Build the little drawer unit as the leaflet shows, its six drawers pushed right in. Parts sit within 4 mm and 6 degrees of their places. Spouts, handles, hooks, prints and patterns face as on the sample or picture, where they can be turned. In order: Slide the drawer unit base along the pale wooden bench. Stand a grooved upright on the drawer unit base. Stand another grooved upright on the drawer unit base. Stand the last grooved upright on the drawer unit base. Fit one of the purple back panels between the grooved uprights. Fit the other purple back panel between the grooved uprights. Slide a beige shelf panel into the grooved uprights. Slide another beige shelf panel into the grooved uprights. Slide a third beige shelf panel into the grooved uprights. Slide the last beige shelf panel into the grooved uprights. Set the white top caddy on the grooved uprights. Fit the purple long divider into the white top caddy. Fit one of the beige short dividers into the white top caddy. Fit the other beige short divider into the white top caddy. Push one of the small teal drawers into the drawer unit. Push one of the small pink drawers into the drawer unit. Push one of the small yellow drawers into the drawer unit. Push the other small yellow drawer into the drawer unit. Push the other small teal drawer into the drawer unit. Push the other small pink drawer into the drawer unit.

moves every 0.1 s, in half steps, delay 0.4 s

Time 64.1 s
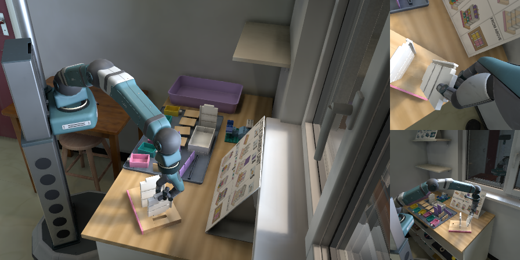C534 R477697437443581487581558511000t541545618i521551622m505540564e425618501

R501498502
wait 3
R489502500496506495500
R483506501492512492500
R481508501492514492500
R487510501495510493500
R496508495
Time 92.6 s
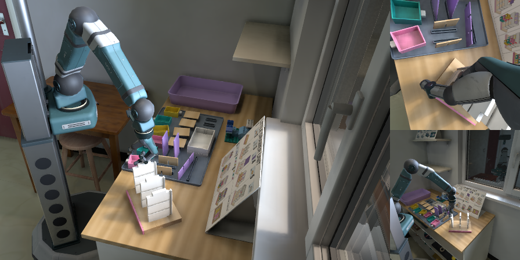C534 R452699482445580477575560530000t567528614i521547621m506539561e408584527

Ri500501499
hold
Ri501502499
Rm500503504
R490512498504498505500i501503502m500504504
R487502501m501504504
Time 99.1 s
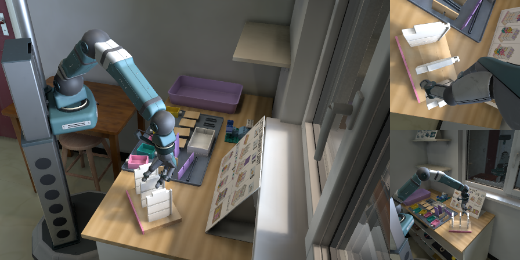C534 R475697452472578445550561562001t567528614i521547622m505540564e420599515

hold
R500498500i499500499
hold
R500496500
R499486503
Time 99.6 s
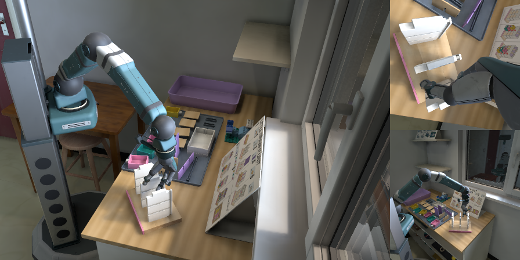C534 R476700451472578444550561561001t567528614i521547621m505540564e421600514

R499472507
R496464512i501500501
R498464522
R501476554500500500500
R501492591501500497500
R501500618
R502500629501498497500
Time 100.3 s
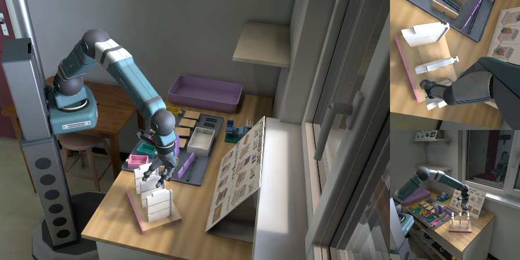C534 R476695453473578444550561561001t567528614i520548621m505540564e420598516

R501504634501496497500
R502510636501494497500
R502514636501494497500
R502516636501492497500
R502518636501490497500
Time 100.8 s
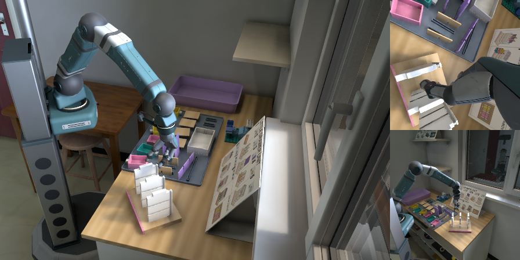C534 R476692477475579444551560562001t567528614i521548622m505540564e415587529

R502518636504488498500
R502518629504488498500
R502516616504490498500
R503512585502492499500
R501508556502494499500
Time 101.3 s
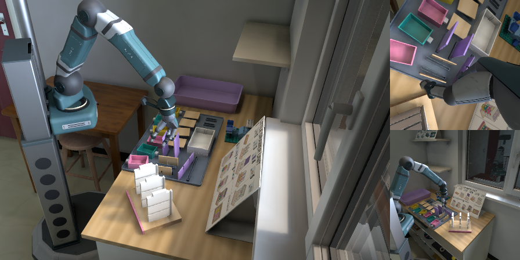C534 R476696512481580444548558566001t567528614i521548622m505540564e411581544

R501504528
hold
hold
hold
hold
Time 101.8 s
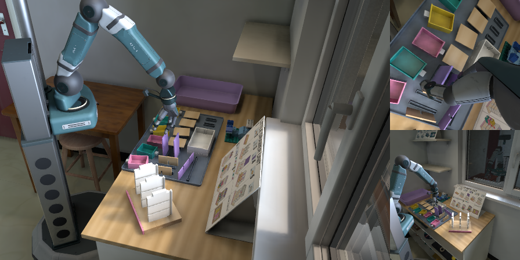C534 R476700537487582444543556571001t567528614i521548622m505540564e411579553

Rt495486503
Rt493501504
Rt491519501
Rt493521500
Rt495521498
Rt497511498
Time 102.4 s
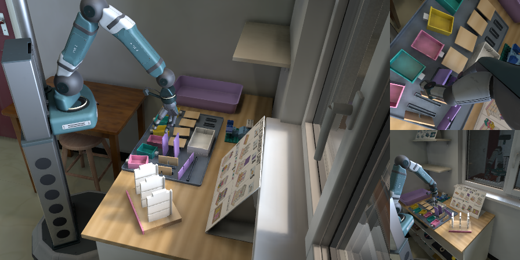C534 R476700538487582444543556571003t566526615i521548622m505540564e411579553

hold
hold
hold
R500508500t500499501
R500518500
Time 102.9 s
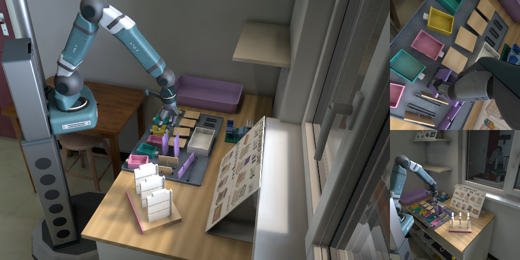C534 R477700538487582444543556571000t555547616i521548622m505540564e411579553

R500526500t500498501
R499532498t500498501
R499528498499500498500
R500522500t500498501
R500512500
Rt500498501
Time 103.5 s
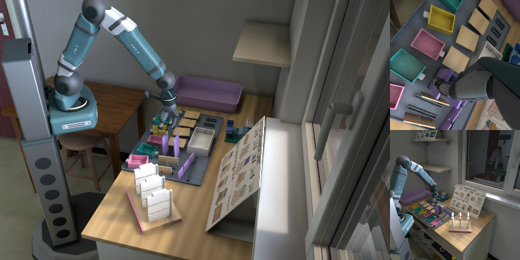C534 R477703538487582444542556571000t555548616i521548622m505540564e413580553

hold
Rt500498501
Rt496500501
Rt496501501
Rt496502501
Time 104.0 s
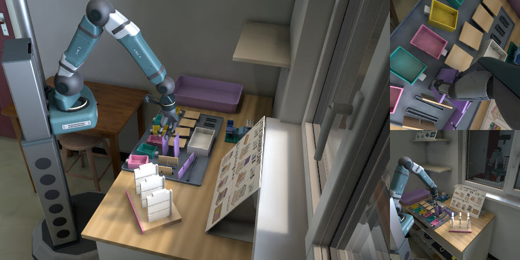C534 R477708538488582444543555571000t555545617i521548622m505540564e416582552

Rt496503500
Rt496503500
Rt496502500
Rt496502500
Rt496502500
Rt496502500
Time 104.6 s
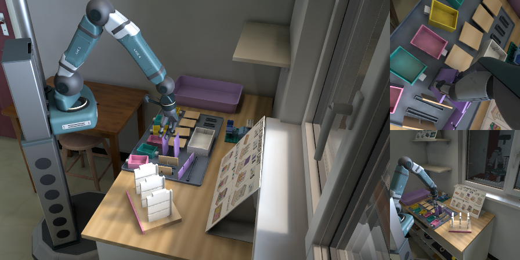C534 R477708538488582444543555571000t550546619i521548622m505540564e416582552

Rt496502500
Rt496502500
Rt496501500
Rt496500500
Rt496502499i500501500
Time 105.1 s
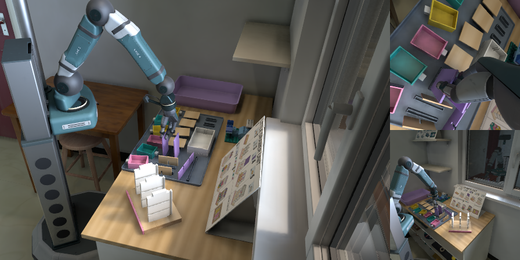C534 R477708538488582444543555571000t543549619i521548622m505540564e416582552

Rt496503499
Rt496503499
hold
Rt497501500
hold
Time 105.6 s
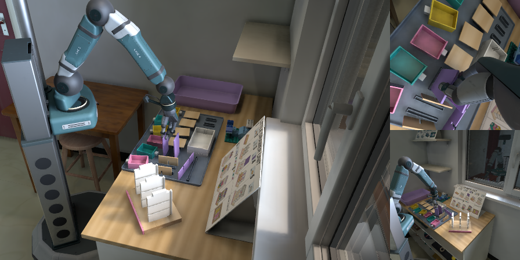C534 R477708538488582444543555571000t539550619i521548622m505540564e416582552

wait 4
R500486500
R499466498
R502438484498496501500
R505418465498492501500
R511416433496486502500
R515426405495480504500
R517436389493476505500
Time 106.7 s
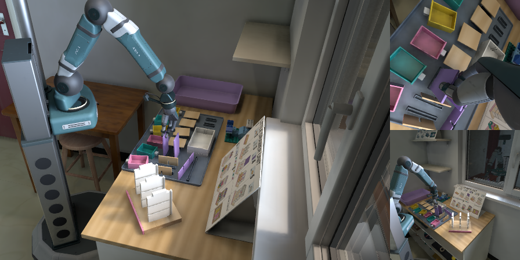C534 R477704538488582444543555571000t539551618i521548622m505540564e414581553

R517440385493474505500
R516442383493472505500
R516442383493472505500
R517444385495472504500
R514448392495474504500
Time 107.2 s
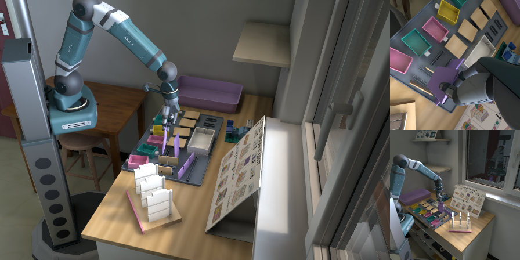C534 R480684519495579439531559574000t539551618i521549622m505540564e406577549

R511462416497480503500
R507474434497484503500
R508486440496484502500
R508494436496482502500
R510504424497478503500
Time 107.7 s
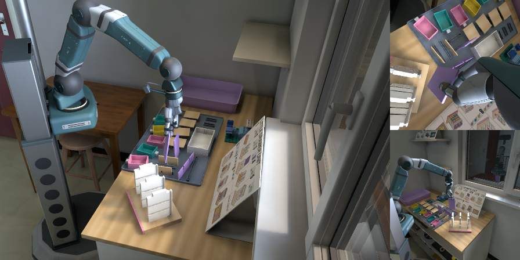C534 R485669490507576435509564576000t539551618i521549622m505540564e408580540

R511514422497478503500
R508524445498486501500
R503528475498494501500
R500518496
hold
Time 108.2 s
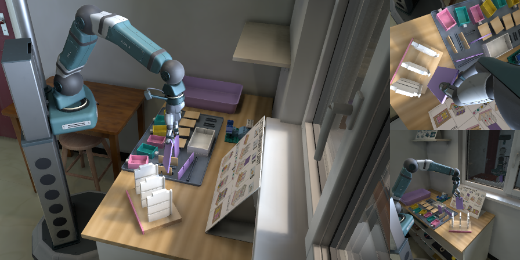C534 R488666472516575436494566575000t539551618i521549622m505540564e413585532

hold
hold
R497506499
R497512497499502498500
R497512499
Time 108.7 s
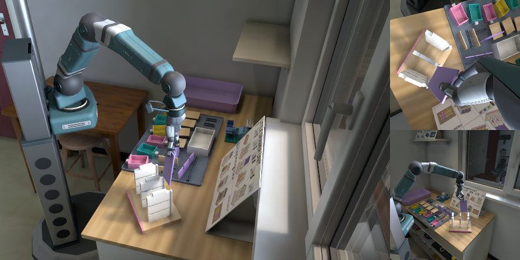C534 R489671465520575436489566574000t539551618i521549622m505540564e416588527

R498508501
R500506500
R500506500
hold
hold
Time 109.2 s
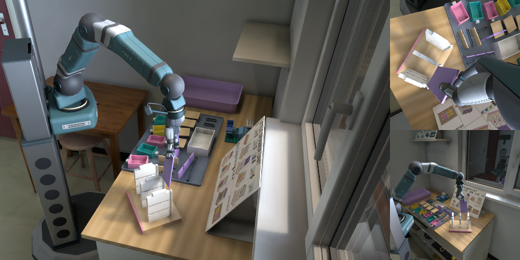C534 R488673464520574436490567574000t539551618i521549622m505540564e416588527

R499500503
R501502502
R500504500
R500506500
R499508498
R499508498
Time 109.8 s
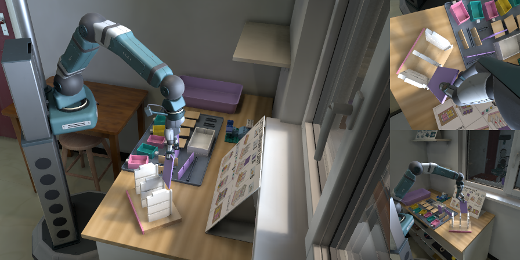C534 R488674465520574436490567574000t539551618i521549622m505540564e416589527

hold
hold
hold
R496502495502500504500
R494502490505498507500
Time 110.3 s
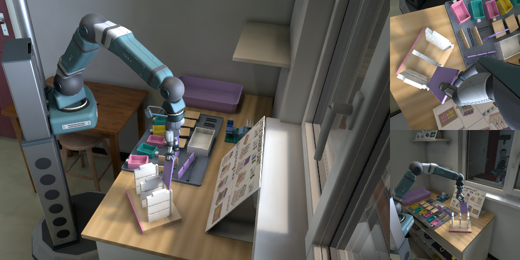C534 R488675464520574436490567574000t539551618i521549622m505540564e416589527

R492504486506496508500
R492506486505496507500
R493506488505496507500
R493508488505496507500
R494512490504498505500
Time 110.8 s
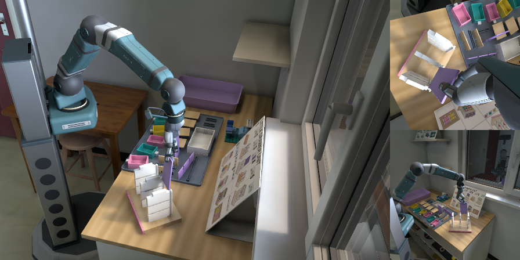C534 R487676463518576438487565575000t539551618i521549622m505540564e417590526

R495516493502498504500
R497520497
R499520498
R500512500
R500504500
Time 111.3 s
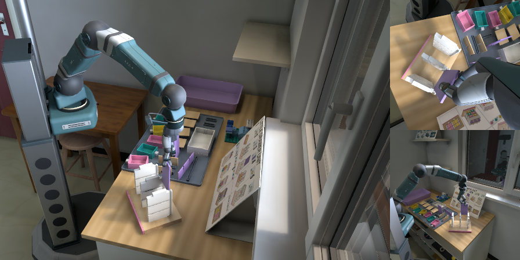C534 R486679460515579441481561577000t539551618i521548622m505540564e419593522

hold
R500500500501500502500
hold
hold
R500512500
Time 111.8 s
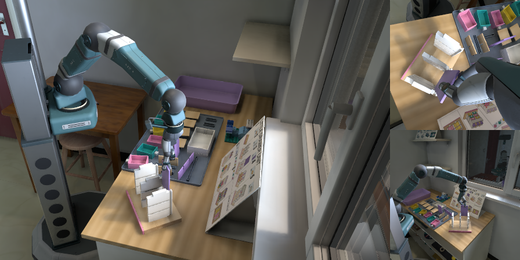C534 R485682460515580441481561577000t539551618i521548622m505540564e420595521

R499526498
R499540498
R498550501
R498556501
R500556500
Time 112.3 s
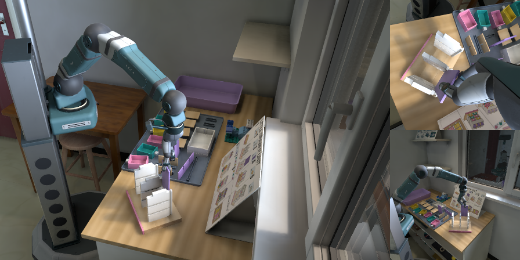C534 R485684460515580442480560577000t539551618i521548622m505540564e421595521

R500550500
R498540501
R498530501
R500522500
R500514500
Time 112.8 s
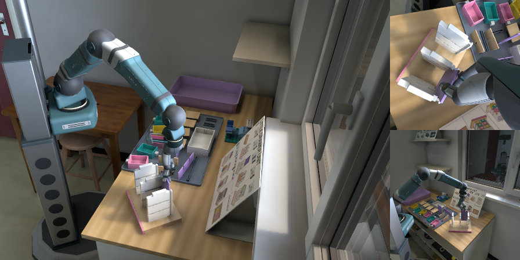C534 R485697460515580442480560578000t539551618i521548622m505540564e424599518

hold
hold
hold
hold
hold
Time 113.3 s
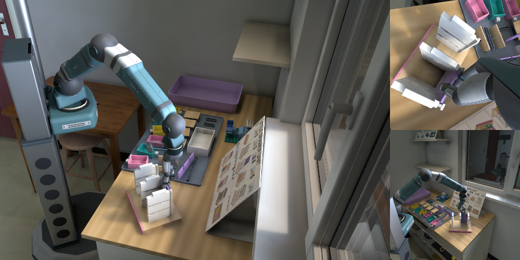C534 R485704460515580442480560577000t539551618i521548622m505540564e426602517

hold
Rt504493502
Rt504490503
Rt504489503
Rt504496501
Rt504503498
Rt504506497
Rt504505497
Rt504503498
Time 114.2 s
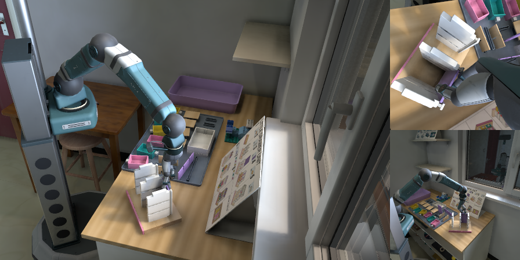C534 R485704460515580442480560577000t543542621i521549622m505540564e426602517

hold
Rt502501499
hold
hold
R503490501
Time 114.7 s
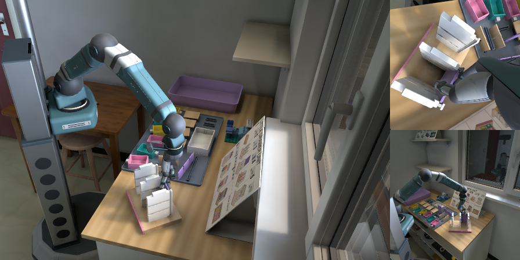C534 R485704460515580442480560577000t549546618i521549622m505540564e426602517

R505480502
R503464503
R500454504500502500500t497500501
R489460511499520498500t495500502
R478476520498542496500
R471486525498558494500t497500501
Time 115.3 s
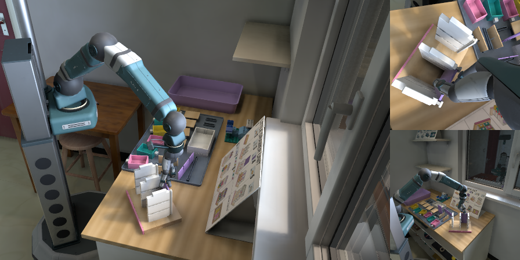C534 R486701460515580442480560577000t551547617i521549622m505540564e425601517

R468488526498564496500
R469492526500560496500
R472496522500554496500
R475498519500550496500
R475500519500550496500
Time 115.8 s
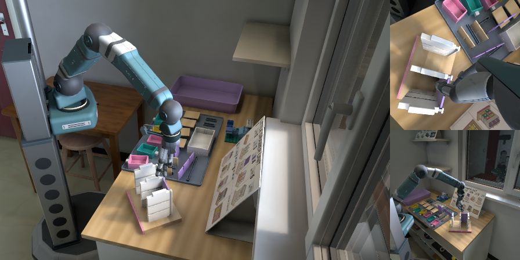C534 R480693464497579438508562578000t546547619i521549622m505540564e421595521

R472504520500556496500
R468508522500562494500
R466510523501566493500
R465510521501564493500
R474508515502550495500
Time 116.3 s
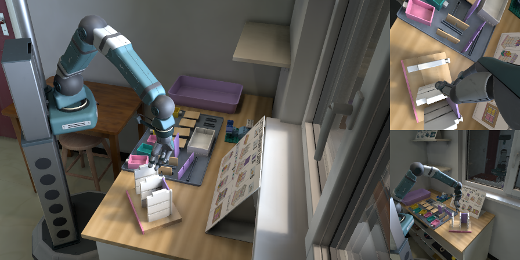C534 R472692470471579446547560565000t546547619i521549622m505540564e416590525

R483506511501534497500
R492504508501516497500
hold
R500500500500500500500
hold
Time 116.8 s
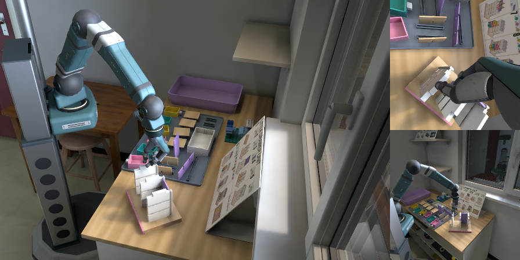C534 R463695476453582468576556532000t546547619i521549622m505540564e411586527

hold
R500510500
R500520500501502502500
R500524500
R499520503500500500500
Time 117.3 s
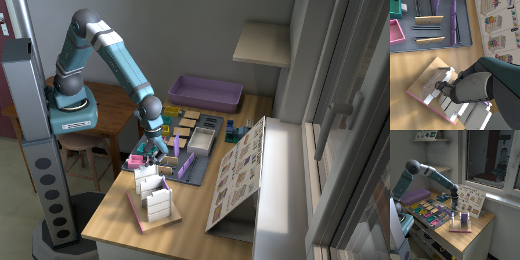C534 R463695477452582470578556528000t546547619i521549622m505540564e411585527

R498512505t500499500
R496506506t500499500
R497502503t500499499
hold
Rt500500499
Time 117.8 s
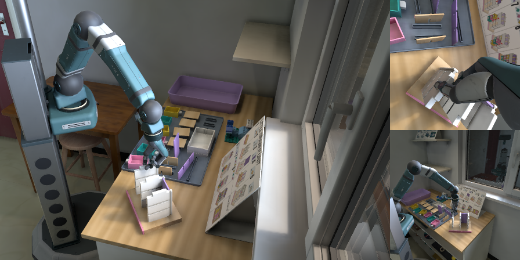C534 R463699477451582471578556528000t547546619i521547621m505540564e412587526

Rt500501500
Rt500503500
R501490497
R503480497
R505478496t499500501
R506484498t499499501
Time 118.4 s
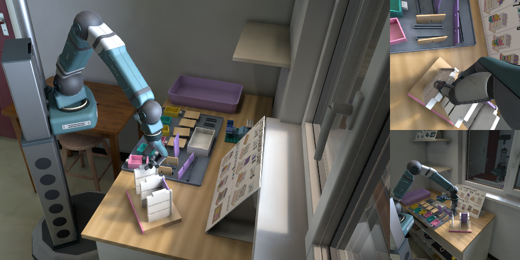C534 R462700478451582471578556528000t548546617i521548621m505540564e412587526

Rt498499501
hold
hold
hold
R500498500
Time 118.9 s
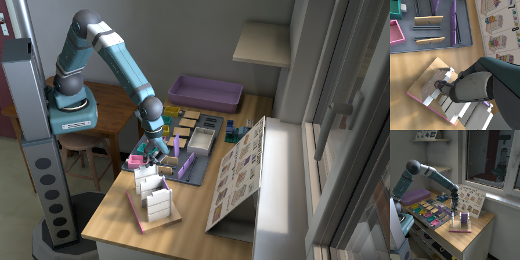C534 R463696477451582471578556528000t548547618i521548622m505540564e411586527

hold
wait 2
R500510500
R497520499
R498522501
R498518505
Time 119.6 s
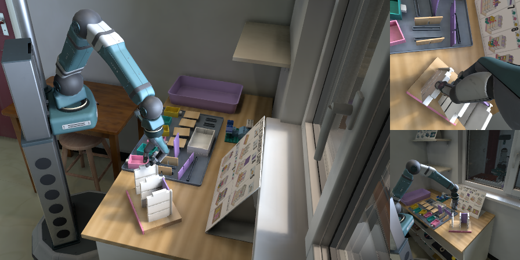C534 R463696477451582471578556528000t546547619i521548622m505540564e411586527

R496512506t500499500
R496506506t500499500
Rt500498500
hold
Rt500499500
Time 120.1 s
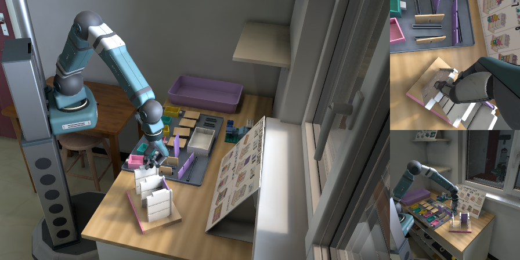C534 R463700477451582471578556528000t547547618i521547621m505540564e412587526

Rt500501499
R500498500t497503500
R501488497t499504499
R502476495t500505499
R504464498t500504499
R506462510499496498500t498501501
R515476537499486498500t496498502
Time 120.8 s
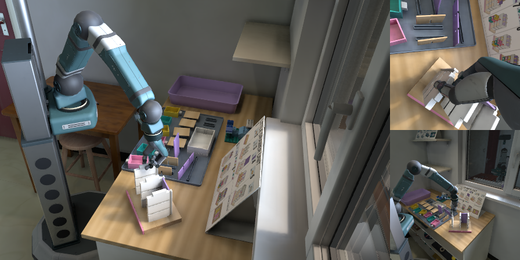C534 R463700478451582471578556528000t548546618i521548622m505540564e412587526

R515492537t497497502
R507500517500496500500
hold
hold
R501500502
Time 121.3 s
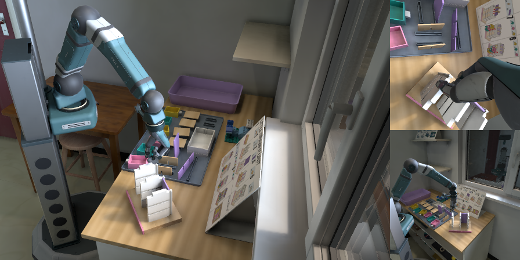C534 R465692482454582467576556532000t545549618i521548622m505540564e410584530

R508502520500494500500
R533506575499474498500
R554510625497456499500
R558514636497452499500
R553518623497456499500
